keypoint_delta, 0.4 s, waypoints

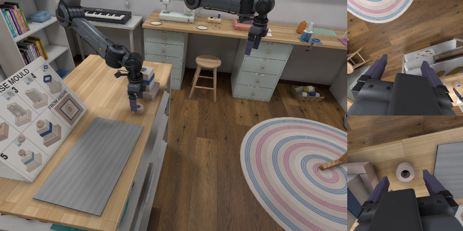R -144 626 807, -1 100 0, -15 0 -99, 94. L 427 435 1046, 0 100 0, -63 0 -78, 94. Base. Camera 1526, 3 66 75, 100 -5 0

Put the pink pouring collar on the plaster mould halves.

R501513500500501499500500499 L500500500 B500500500
